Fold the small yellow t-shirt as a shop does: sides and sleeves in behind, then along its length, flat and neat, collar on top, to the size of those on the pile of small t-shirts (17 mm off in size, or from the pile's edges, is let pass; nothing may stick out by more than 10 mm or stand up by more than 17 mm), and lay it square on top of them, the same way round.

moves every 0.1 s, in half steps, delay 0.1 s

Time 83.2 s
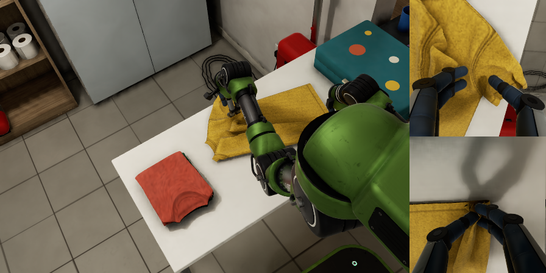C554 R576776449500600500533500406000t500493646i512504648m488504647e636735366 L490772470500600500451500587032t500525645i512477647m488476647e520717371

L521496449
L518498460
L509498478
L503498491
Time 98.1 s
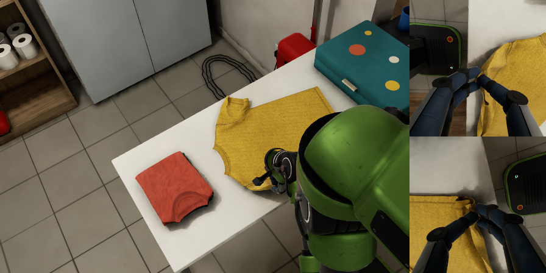C554 R585774428495599514533515407000t500493646i512504648m488504647e660727348 L521759387497600507451493587000t500507646i512496648m488499646e537730286

R496494512492500496500 L483474550497500499500
R496494512492500496500 L483474550496500499500
R496494512491500497500 L483476550
R497496511491500497500 L483476550496500499500
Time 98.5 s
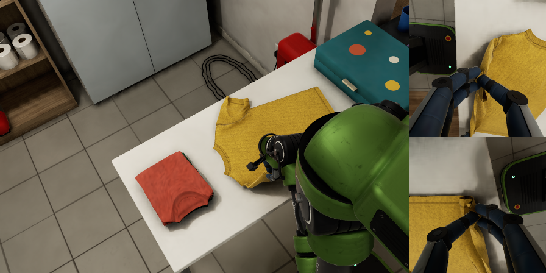C554 R585773430497599510533510406000t500493646i512504648m488504647e655729350 L518755395498600504451495587000t500507646i512496648m488499646e537734299

R497496509 L482476548495500497500
R497496509492500496500 L483474550
R497494509492500496500 L483474550497500499500
R497494511492500496500 L483474550497500499500
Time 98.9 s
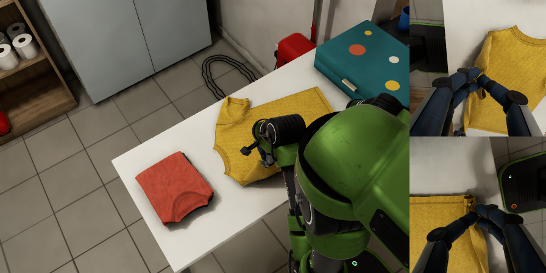C554 R584773432498600505533505406000t500493646i512504648m488504647e651731352 L515751404499600502451498587000t500507646i512496648m488499646e535735312

R497496511493500498500 L482478548
R497498509493500498500 L485494543496500499500
R498502507 L487512538
R497504505495500497500 L490526533496500499500
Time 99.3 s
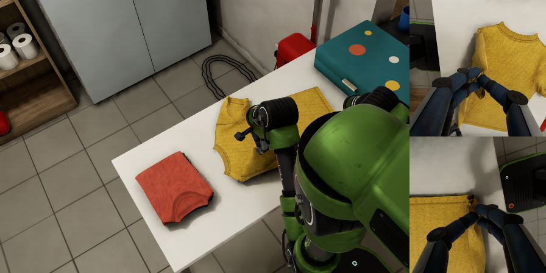C554 R584772434500600501533500406000t500493646i512504648m488504647e647732355 L512748412499600500451500587000t500507646i512496648m488499646e534735324

R500504506 L489532531497500499500
R500504506496500499500 L489532531497500497500
R499506504496500499500 L489534531497500497500
R497506505496500499500 L490532533497500499500
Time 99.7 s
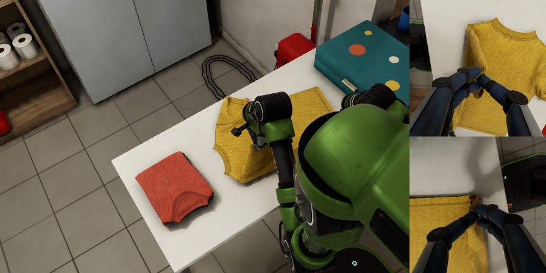C554 R583773435501600498533498406000t500493646i512504648m488504647e645733357 L510753418500600497450503587000t500507646i512496648m488499646e533735329

R497504505496500499500 L489532531496500499500
R498504507497500499500 L490532533
R500504506497500497500 L490532533497500499500
R500506506495500497500 L489532531497500499500
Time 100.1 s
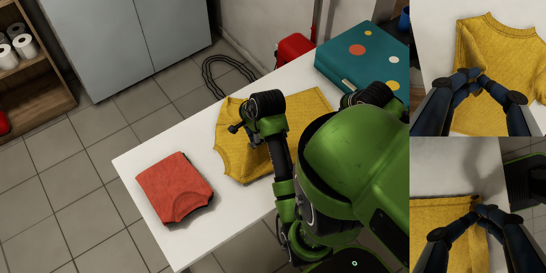C554 R583774436502600495533495406000t500493646i512504648m488504647e643733358 L508759424501600494451506587000t500507646i512496648m488499646e531734334

R497506505 L489532531497500499500
R497506505496500499500 L489532531496500499500
R497504505 L490532533496500499500
R500504506496500499500 L489532531
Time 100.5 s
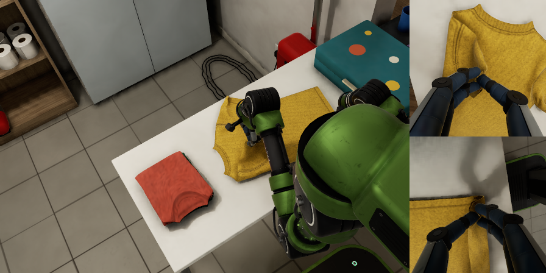C554 R583775438503600493533492406000t500493646i512504648m488504647e641734360 L506764430502600492451508587000t500507646i512496648m488499646e530733338

R500506506 L487532532497500499500
R500506506496500499500 L487532532497500499500
R497506505495500497500 L489532531497500499500
R497504505 L491530530497500499500
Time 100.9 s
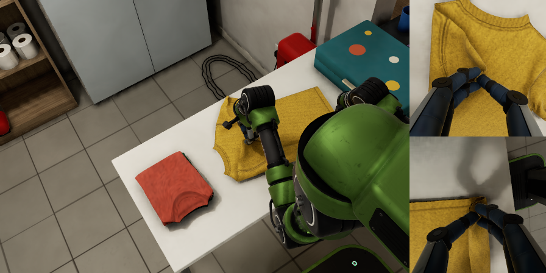C554 R582776439503599490533490406000t500493646i512504648m488504647e640734361 L504770436503599489451511586000t500507646i512496648m488499646e529732344

R497504505 L492526526497500499500
R499502504497500499500 L492520522497500499500
R501502502 L495518516
R500502500 L496514514
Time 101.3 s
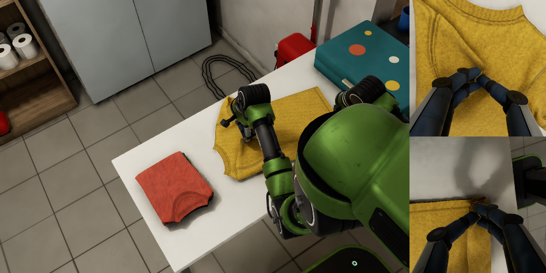C554 R582777440504599488533487406000t500493646i512504648m488504647e638735363 L503775441504599487451513586000t500507646i512496648m488499646e528730349

R500502500 L497510509
L497504505500500500500
hold
hold
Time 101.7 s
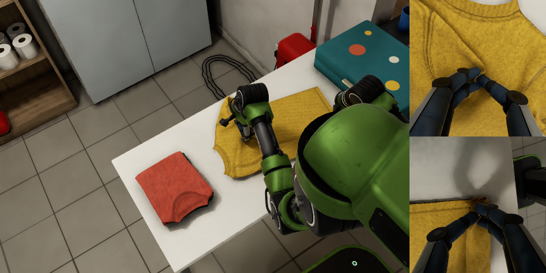C554 R582778440505599487533487406000t500493646i512504648m488504647e638735364 L502777443504599487451513586000t500507646i512496648m488499646e527729351

hold
R500500500503500501500 L502500499503502501500
R499502503505500503500 L502502499505502503500
R497504505508500504500 L500504500508500504500
R498506507509500503500 L500504500509500503500
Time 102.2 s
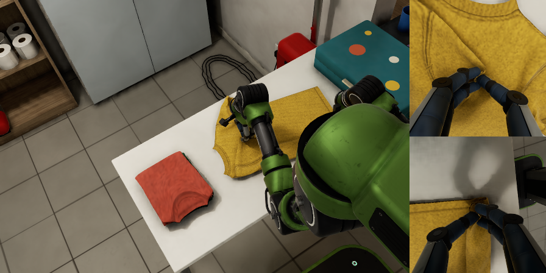C554 R582778441504599489533488406000t500493646i512504648m488504647e638735363 L502778443503599488451512586000t500507646i512496648m488499646e527729351

R498506507509500503500 L500504500509500503500
R499506504509500503500 L500504500509500503500
R499504503
hold
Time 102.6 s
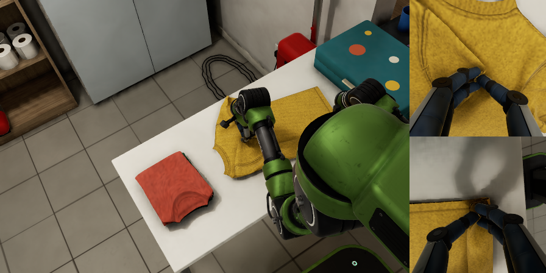C554 R581779442502600494533493406000t500493646i512504648m488504647e639734362 L502779444502600493451507587000t500507646i512496648m488499646e528730348

L499500498
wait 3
R500498500t500530481i500475485 L500498500t500470480i500526485m500522487
R501498502t500520487i500484490m500486491 L501498502t500479487i500516490m500513492
R499498504t500501496i500502496m500503497 L499496504t500499496i500498497m500495498
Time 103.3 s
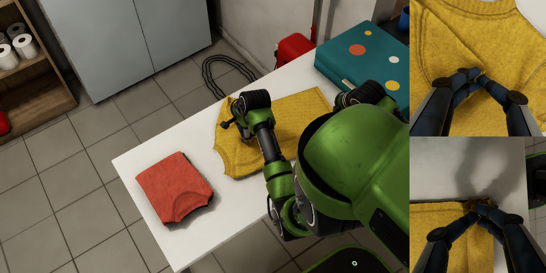C554 R581779443502600495533495406000t500493646i512504648m488504647e639734362 L502779444501600494451505587000t500507646i512496648m488499646e528730347

R499498504t500487500i500515499m500515500 L497496505t500514500i500485499m500485500
R499496504t500484501i500517500m500517501 L497496505t500517501i500483500m500481501
R499496504t500484502i500515501m500515501 L497496505t500516501i500485500m500483501
R499496504t500494501i500507501m500506501 L499494504t500506500i500493500m500492500
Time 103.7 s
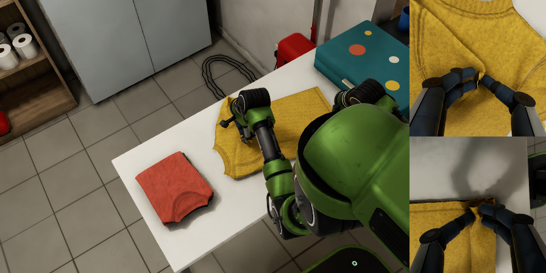C554 R581779444502600495533495406015t500483645i512515646m488516646e639735362 L501779445501600494451505587014t500517645i512485646m488487646e528730348

R499496504t500499500i500502500m500501500 L499494504t500501500i500499500m500498500
R497496505i500499500 L499496504t500499500
R497494503t500501500i500499500 L499496503t500499500
R499488503502500499500 L499492503502500499500
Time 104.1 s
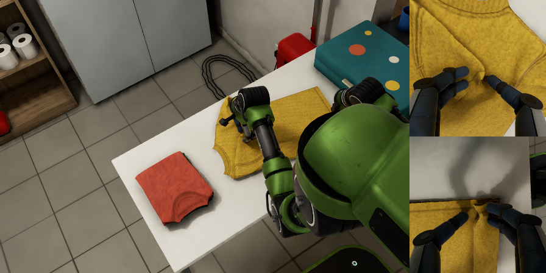C554 R581778445502600495533495406027t500477646i512522646m488522647e638735363 L501778446501600495451505587027t500523645i512479646m488479646e528730350

R498480501504500501500 L500484500504500501500
R499476503507500502500 L500480500505500503500
R499476503 L500480500505500503500
R497478503505500503500 L499480503507500502500
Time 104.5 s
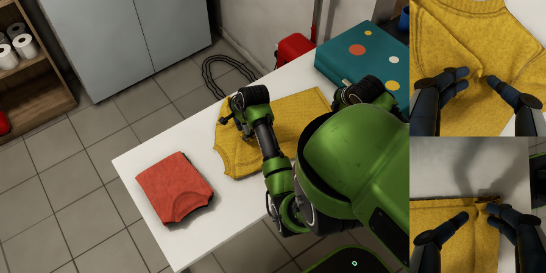C554 R580776445501600497533497406026t500478646i512521646m488521646e638735363 L501776446501600496451504587026t500522645i512479646m488479646e528730349

R496478506505500503500 L499482503
R494480508 L497484505504500501500
R495484510 L497484509
R494486515 L497484516
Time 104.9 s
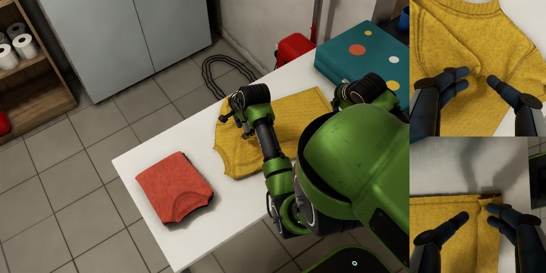C554 R580772447500600500533500406026t500478646i512521646m488521646e638735364 L500773447500600499451501587026t500522645i512479646m488479646e528730349

R492486520 L496484520
R489486525 L494486525
R486486528 L491486530
R485488532 L491488535
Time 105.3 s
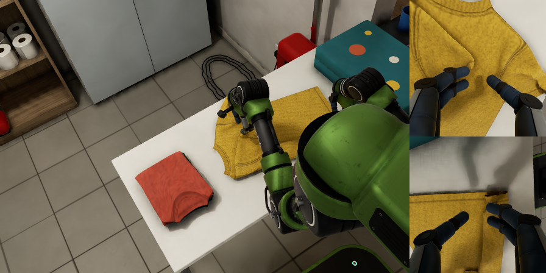C554 R578770450500600500533500406026t500478646i512521646m488521646e635735367 L500771451500600500451500587026t500522645i512479646m488479646e527729352

R484488535 L489488537
R483490537 L491488541
R483492537 L491488541
R488496527 L493492530
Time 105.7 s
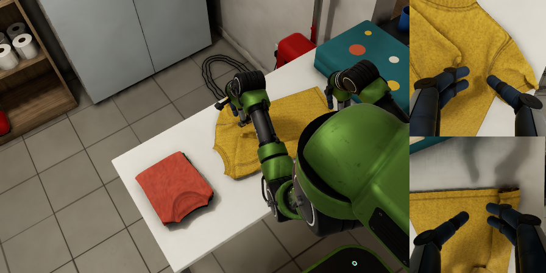C554 R575768456500600500533500406026t500478646i512521646m488521646e631736372 L498769457500600499451500587026t500522645i512479646m488479646e525726359

hold
hold
hold
hold
